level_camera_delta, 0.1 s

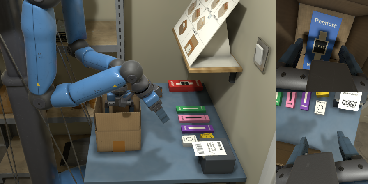R 85 638 883, 46 87 19, 38 0 -92, 70. L -73 745 978, 1 97 -23, -100 -1 -8, 87. Base. Camera 834, 0 53 85, 100 -1 0

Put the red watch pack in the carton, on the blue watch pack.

R500500500 L500449517501487500500
